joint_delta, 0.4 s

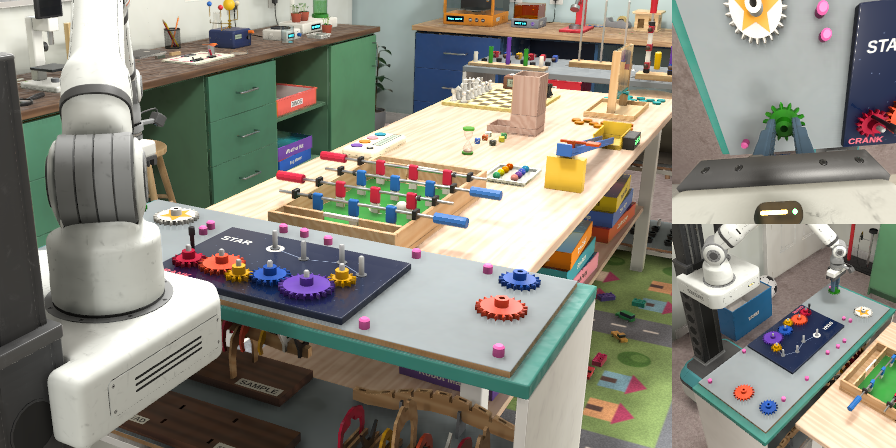R joints -40 45 92 0 42 40, 514 376 110, 0 1 -100, -1 -100 -1, 23. Torso joints 535. Base. Camera -703 -770 637, 82 46 -34, 49 -87 0

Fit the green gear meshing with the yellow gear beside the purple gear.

R594449605501446412477 B500500500
